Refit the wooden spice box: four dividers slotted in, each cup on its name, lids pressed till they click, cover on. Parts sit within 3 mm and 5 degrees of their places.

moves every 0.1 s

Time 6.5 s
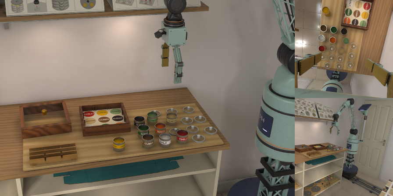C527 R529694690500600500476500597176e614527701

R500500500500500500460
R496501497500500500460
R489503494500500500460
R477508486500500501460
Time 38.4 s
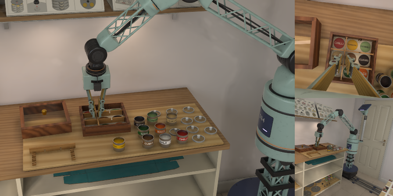C527 R442740684496598517598501521016e542590686

R488467483500491499500
R479481471500482499500
R471497461501473499500
R470503458501468500500
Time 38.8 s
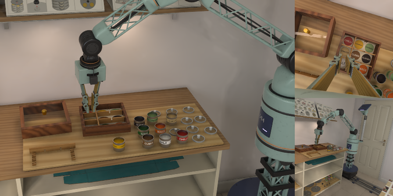C527 R437730676494599516593500538016e542591681

R469506459500465501500
R471508461499464501500
R473506463499464502500
R473506464499465502500
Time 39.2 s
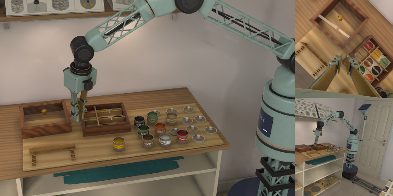C527 R424732658487599511559498581016e539600674

R472506463499464502500
R472507462498464501500
R471507460498464501500
R469507459498466502500
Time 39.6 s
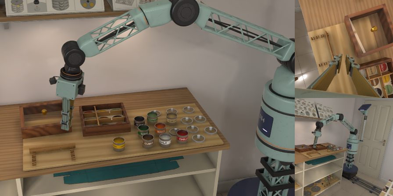C527 R412734642485599503511499599016e534613669

R470510459498471502500
R473511464499477502500
R481513475499485502500
R489513486498493502500
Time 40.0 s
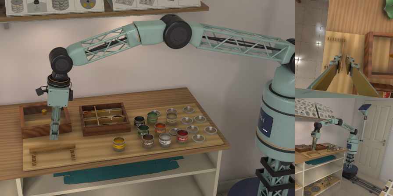C527 R403738628485599498478499597016e527635663

R495508495498498502500
hold
hold
hold
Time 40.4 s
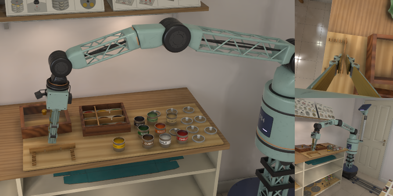C527 R401739627483599496476500597016e527636663

hold
hold
R500507500
R500514500
